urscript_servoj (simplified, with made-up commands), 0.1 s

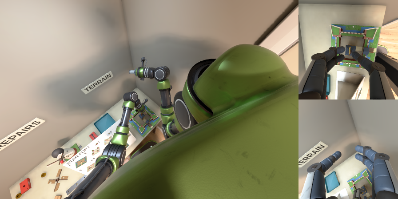R joints 23 -2 140 53 -81 96, 540 -290 1299, 79 -9 -61, -33 -90 -30, 34, tips 0 -26 145, 12 25 147, -12 25 147. L joints -48 20 78 34 -108 57, 390 -209 1011, 15 -20 -97, -99 -12 -13, 16, tips 0 17 145, 12 -16 146, -12 -16 146. Torso joints 821. Base. Camera 85 -44 1810, 38 -30 -87, -62 -78 0
right: servoj([0.4063, -0.0384, 2.4433, 0.9294, -1.4091, 1.6741])
right: rq_move(186)
right: set_thumb([0.000, -0.026, 0.145])
right: set_index([0.012, 0.025, 0.147])
right: set_middle([-0.012, 0.025, 0.147])
left: servoj([-0.8292, 0.3563, 1.3599, 0.5957, -1.8766, 0.9927])
left: rq_move(222)
left: set_thumb([0.000, 0.017, 0.145])
left: set_index([0.012, -0.016, 0.146])
left: set_middle([-0.012, -0.016, 0.146])
set_torso([0.821])
set_base([0.000, 0.000, 0.0000])

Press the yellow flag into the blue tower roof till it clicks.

right: servoj([0.4058, -0.0385, 2.4434, 0.9285, -1.4089, 1.6743])
right: set_thumb([0.000, -0.026, 0.146])
right: set_middle([-0.012, 0.024, 0.147])
left: servoj([-0.8190, 0.2782, 1.6235, 0.6237, -1.9060, 1.0076])
left: rq_move(157)
left: set_thumb([0.000, 0.034, 0.145])
left: set_index([0.012, -0.033, 0.146])
left: set_middle([-0.012, -0.033, 0.146])
set_base([0.000, 0.000, -0.0002])
